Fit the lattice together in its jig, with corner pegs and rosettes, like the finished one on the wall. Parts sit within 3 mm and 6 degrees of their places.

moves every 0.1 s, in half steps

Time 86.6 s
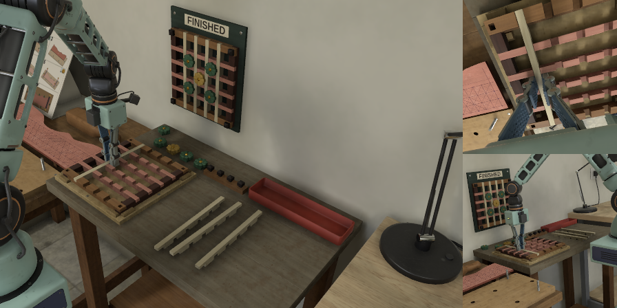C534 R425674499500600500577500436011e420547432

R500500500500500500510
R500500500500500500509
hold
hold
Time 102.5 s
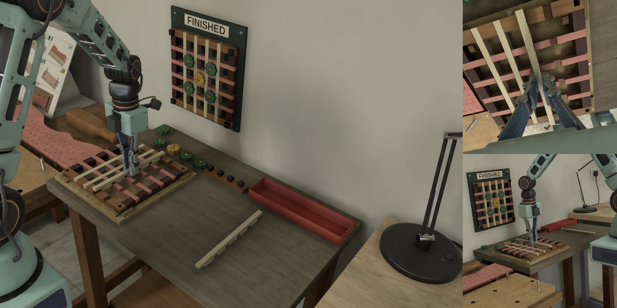C534 R441671486500600500577500436011e422542423

R500508500
R500508500
R500510500
R500510500
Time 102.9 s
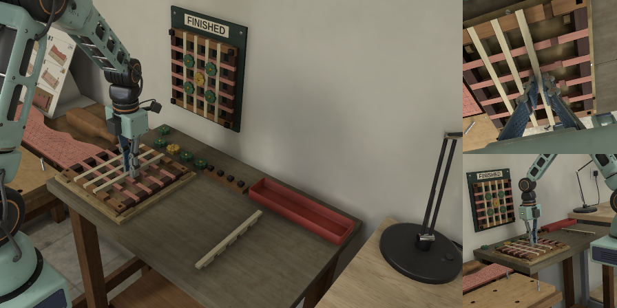C534 R441673486500600500577500436011e423543424

R500508500
R500508500
hold
hold
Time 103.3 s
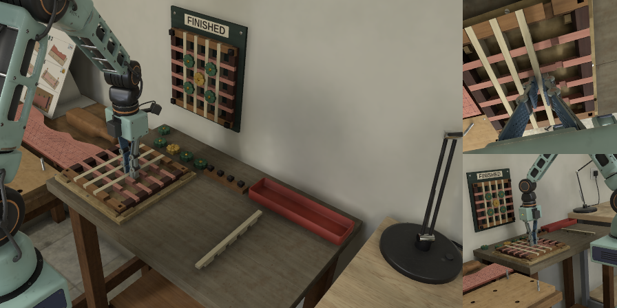C534 R441674486500600500577500436011e423543425

R500504500500500500510
R500504500500500500509
hold
hold
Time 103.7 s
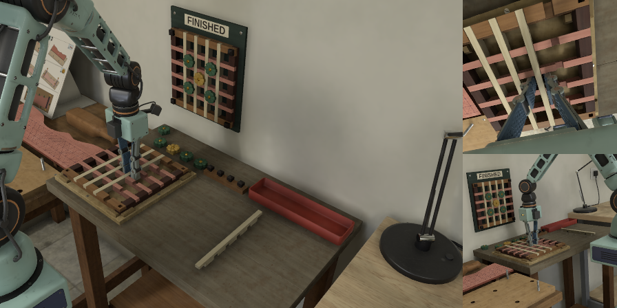C534 R441674486500600500577500436020e423544425

R500496500
R500482500
R504466498
R519454484500500500503
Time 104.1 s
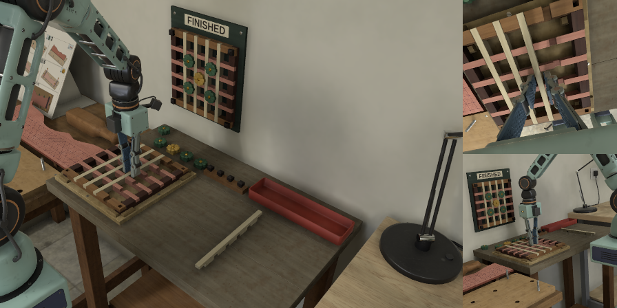C534 R442669486500600500577500436020e422542422

R537450469
R560468451
R579488437
R584500432
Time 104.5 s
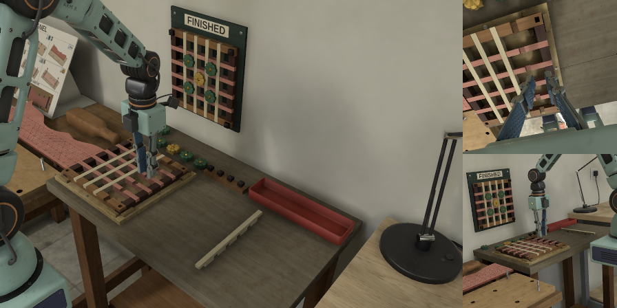C534 R456663474500600500577500436023e423539414

R584500432
R584502430498498500500
R584502430
R584500432
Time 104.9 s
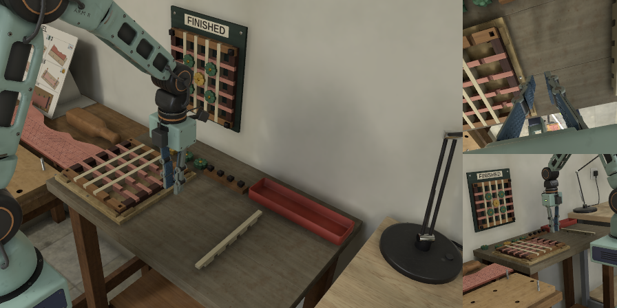C534 R475664460499600500578500437023e429538409

R582500433500500498500
R582500433
R582500433
R584500432
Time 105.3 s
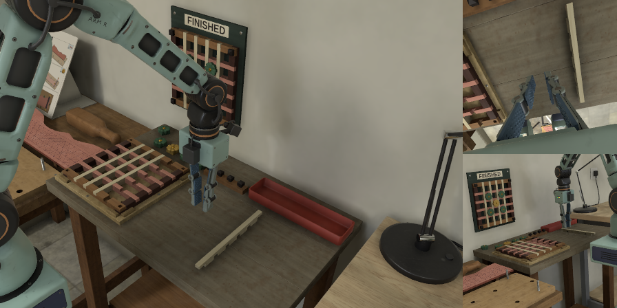C534 R493664444500600500578500437023e435539405

R581502435
R573512441498498498500e543516484
R560522451
R538530471
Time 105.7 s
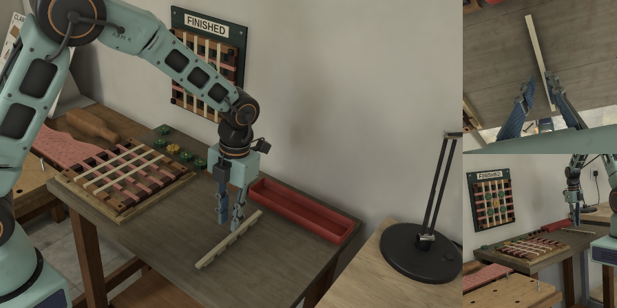C534 R508667432500600499578500438023e444543402

R513530491
R502520500
R500506500
hold
hold
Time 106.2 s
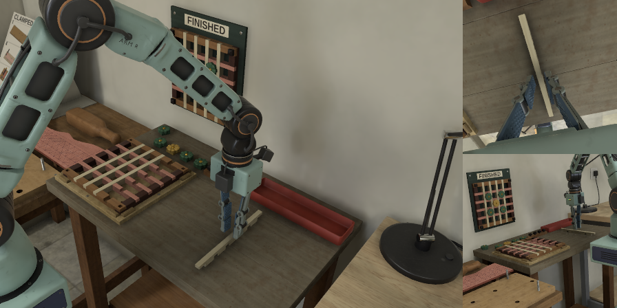C534 R509670432500600499578499438023e447545402

R500508500
R500518500
R500522500
R500520500
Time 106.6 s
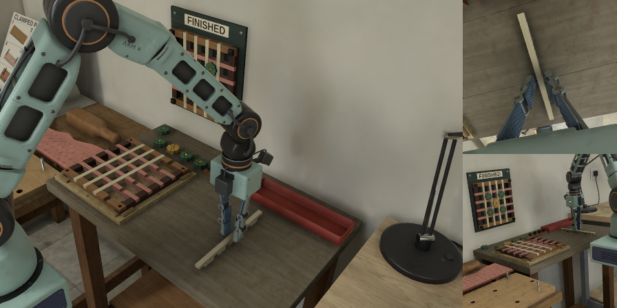C534 R509673432500600499578499438023e448546403

R500518500
R500516500
R498510500
hold
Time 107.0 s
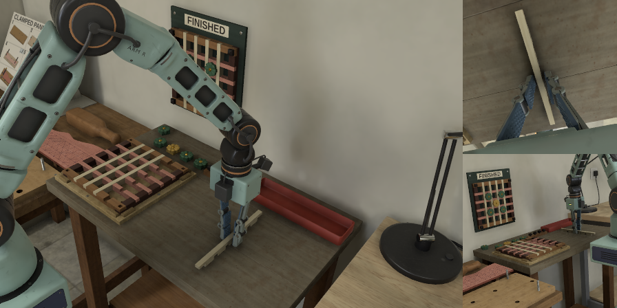C534 R509677432500600499578499438023e450547404

R500500500
R500500500500500500483
hold
hold
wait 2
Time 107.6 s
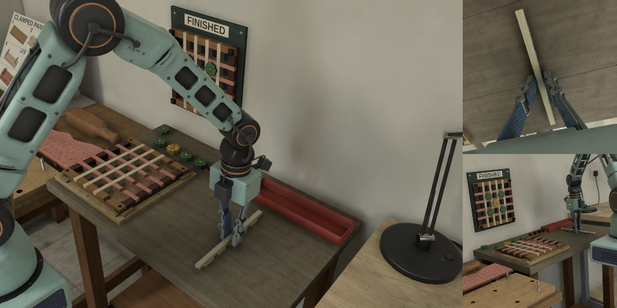C534 R509677432501600499578499438014e450547404

hold
hold
hold
R500498500
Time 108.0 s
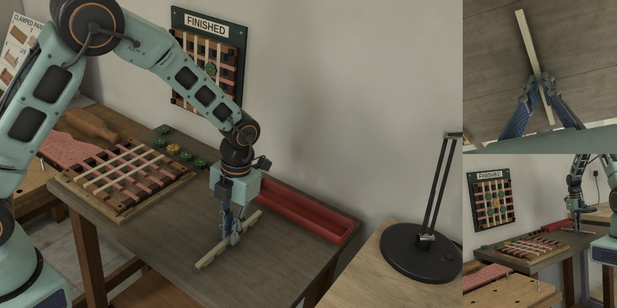C534 R509677432500600499578499438011e450547404

R500484500
R498464502
R487444511
R470436525
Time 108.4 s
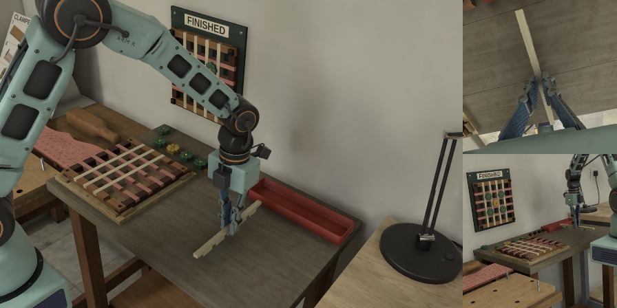C534 R507668434501600499578499438011e446544403

R446456545
R425484561500502502500
R418498567
R418500567
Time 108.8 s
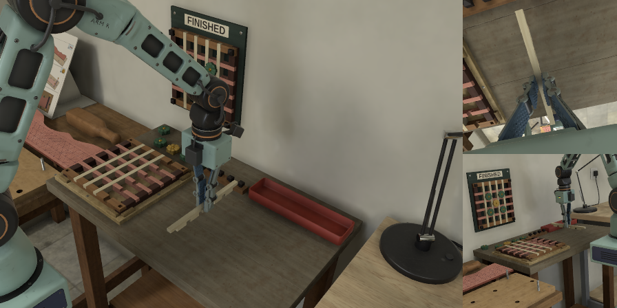C534 R491664447500600499578499437011e436540404

R416500568
R414500570
R416500568
R416500570
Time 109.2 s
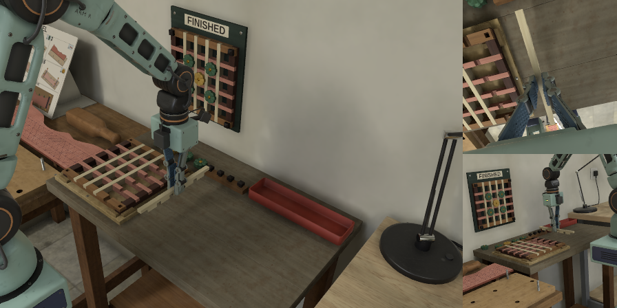C534 R472664462500600499578499437011e429538408

R416500570
R416500568500502500500
R421504563
R432508554
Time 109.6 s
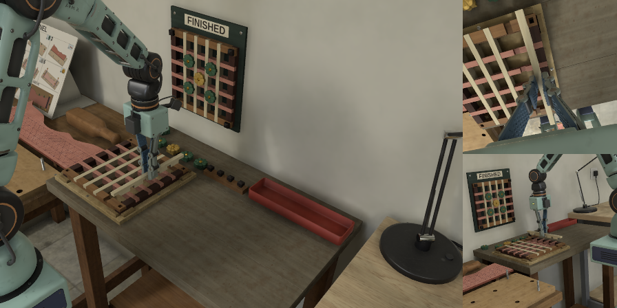C534 R454664476501600499577499436011e424539414

R455516538502500502500
R481522516
R494518505
hold
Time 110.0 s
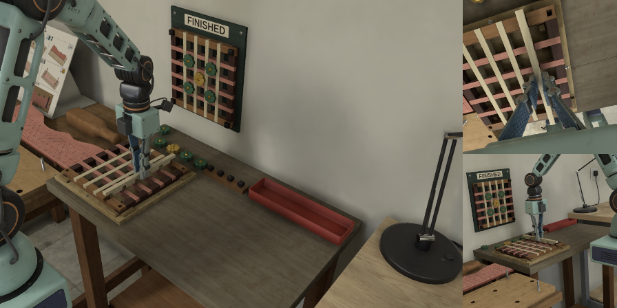C534 R449668480500600499577500436011e424540418

hold
hold
R502502500
R500506500
R500508498
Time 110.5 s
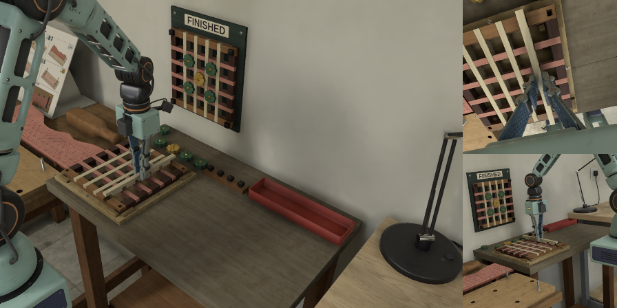C534 R449669480500600499577500436011e424541418

R500508498
R500508500
R500510502
R500510500
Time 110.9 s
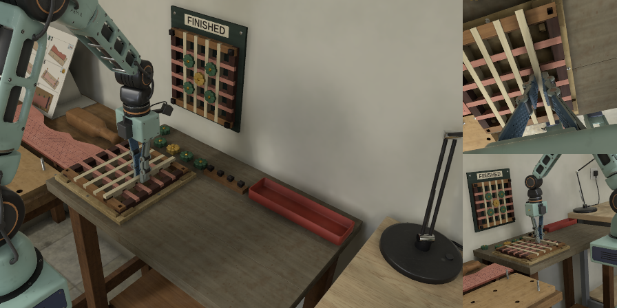C534 R449671480500600499577500436011e425541419

R500508500
R500508500
R500510500
R500510500
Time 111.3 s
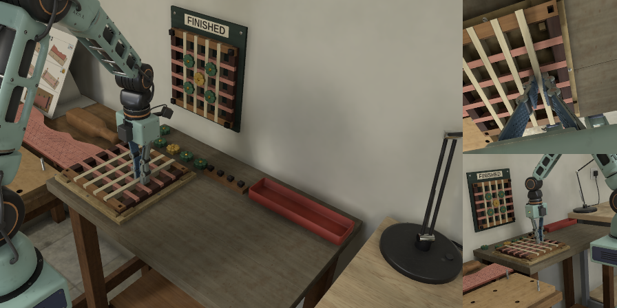C534 R449673480500600499577500436011e425542420

R500508500
R500506500
hold
hold
R500502498500500500510
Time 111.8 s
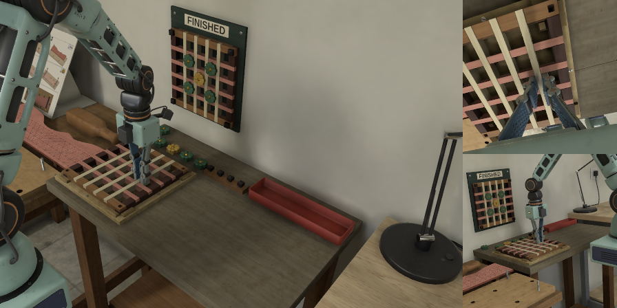C534 R449674480500600499577500436011e426542421

R500502498500500500509
hold
hold
R500492500
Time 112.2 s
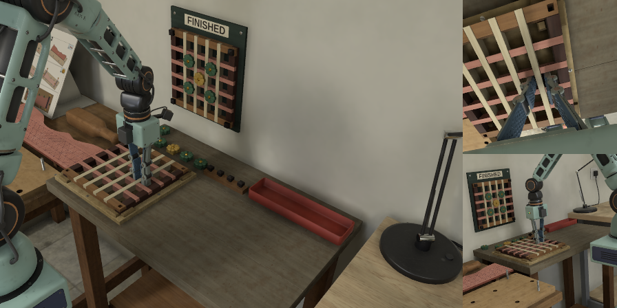C534 R449674479500600499577500436020e426542421

R500478502
R510462505500500500505
R529450514
R552456522
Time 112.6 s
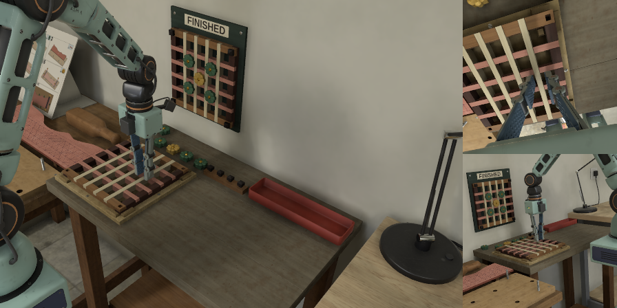C534 R452666481500600500577500436025e425541418

R575478532
R591496536
R598502538
R593502536500500500496
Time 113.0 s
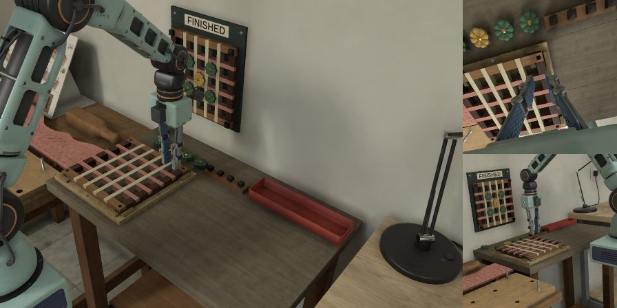C534 R471664488500600499577500436025e434547424

R594500538
R591502536502500498500
R581506531
R558512523
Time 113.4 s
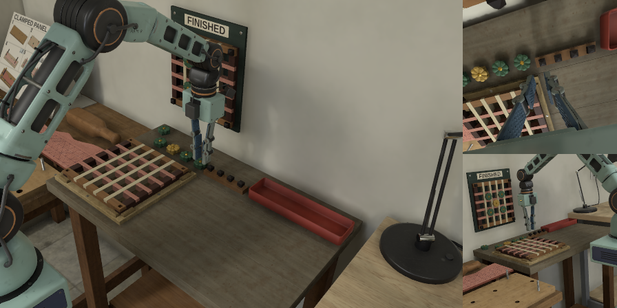C534 R490664496500600499577500436021e444557431

R533520513
R512520505
hold
hold
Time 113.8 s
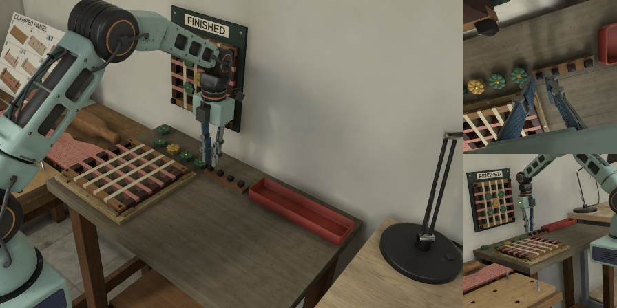C534 R495668498500600499577500436021e447561433

hold
hold
R500512500
R500522500500502500500
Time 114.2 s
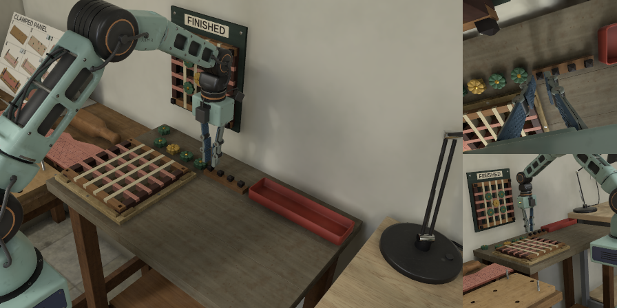C534 R495668498500600500577499436021e447561433

R500526500
R500522500
R500512500
hold
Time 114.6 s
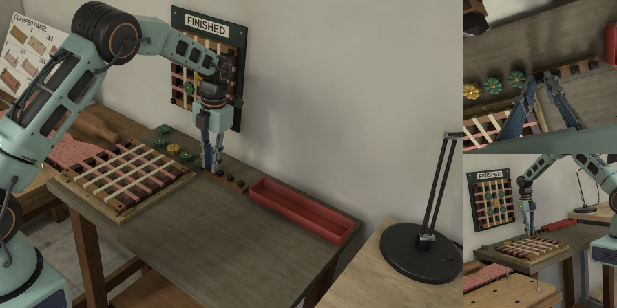C534 R495673498500600499577499436021e448563434

hold
R500500500500500500487
hold
hold
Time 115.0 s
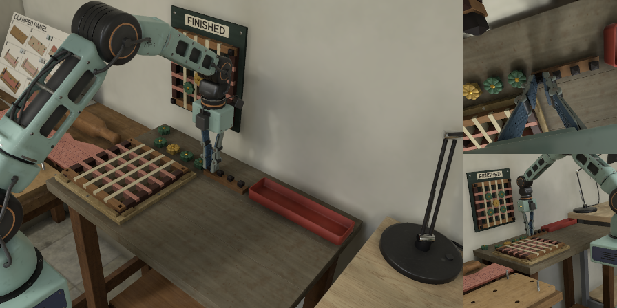C534 R495673498500600499577499436014e448563434

hold
hold
hold
R500492500
R500478500
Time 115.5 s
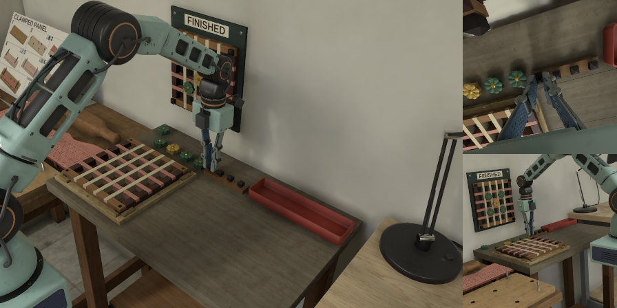C534 R495672498500600499577499436014e448562434

R492460505
R481444510
R460446520
R433470532
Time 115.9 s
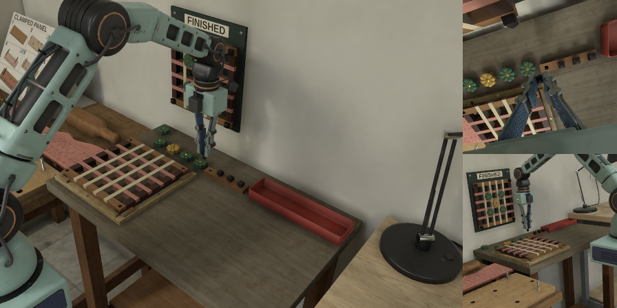C534 R488661501500600500577500436014e444558433

R415490543
R410500546
R412500546
R411500544
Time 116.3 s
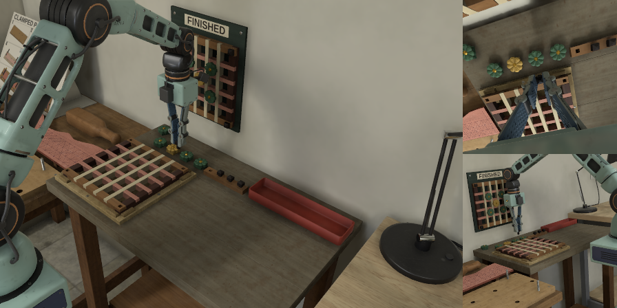C534 R471661510501600499577499436014e436556437

R409500544
R410500546
R410500546
R411500544500498502500
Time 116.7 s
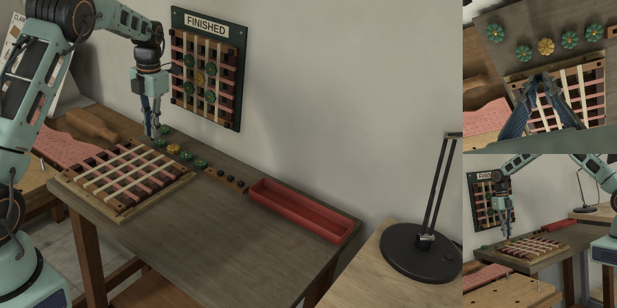C534 R448661521500600499577499436014e427557442

R417502541
R425506539
R442514529
R469522515
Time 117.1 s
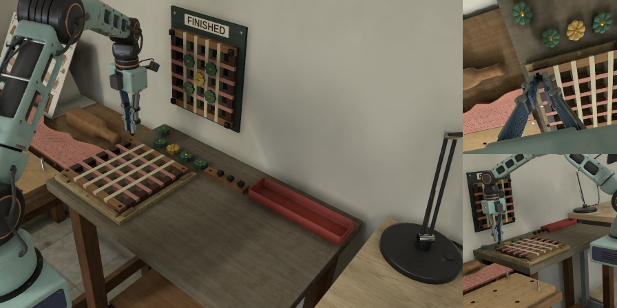C534 R434663528500600499577499436014e421560447

R490522505
hold
hold
hold
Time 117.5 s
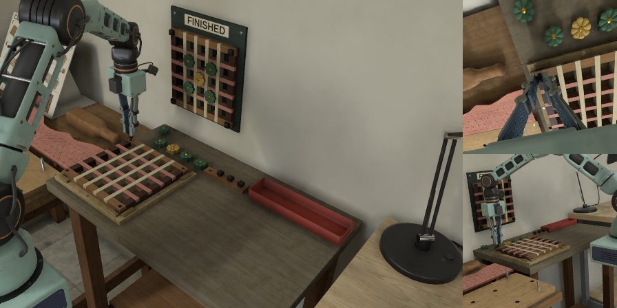C534 R434665528500600499577500436014e421561448

R500502500500500498500
R500506502498500496500
R498510502496500496500
R500510502
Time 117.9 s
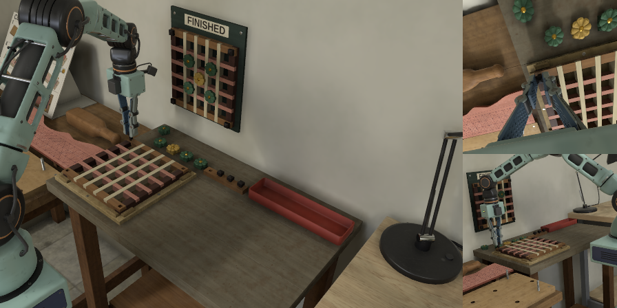C534 R433666528502600497577497436014e420562449

R500510500
R500510498
R500514498
R500514500
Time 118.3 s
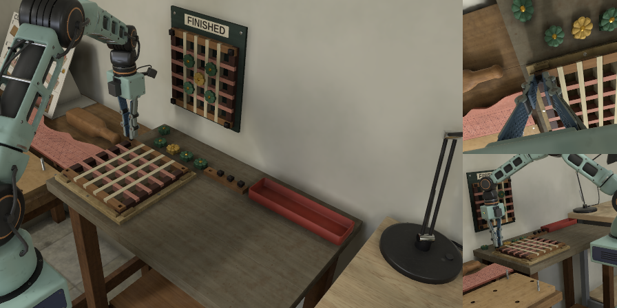C534 R433668528502600498577497436014e420563450

R500516500
R500518498
R500518498
R500520498
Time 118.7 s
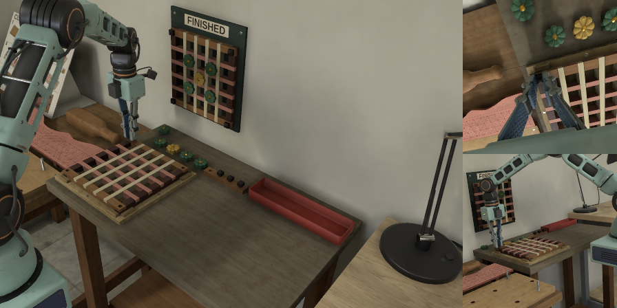C534 R433669528502600498577497436014e420563450

R500522498
R500524498
R500520498
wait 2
R500508498
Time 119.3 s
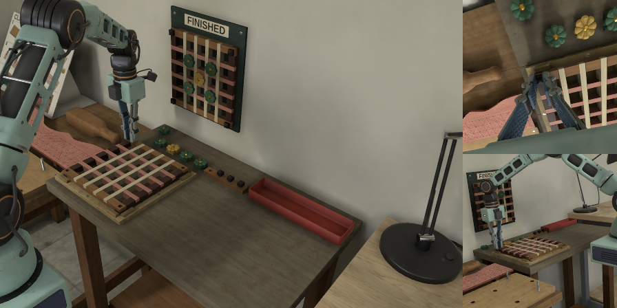C534 R433670528502600498577497436014e420564450

R498502500498500500510
R498500500498500500509
hold
hold
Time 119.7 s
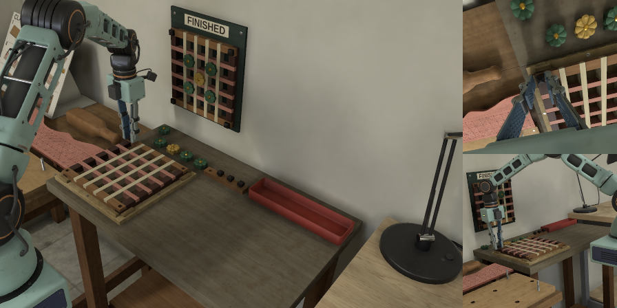C534 R433670528502600497577497436023e420564451

R500498500
R502484500
R506468497502500500500
R527458486
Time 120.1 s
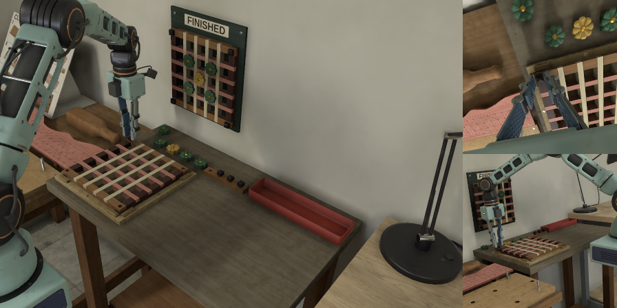C534 R434667528502600498577497436023e420563449

R554458471
R577476459
R592492452
R596500450500500502500
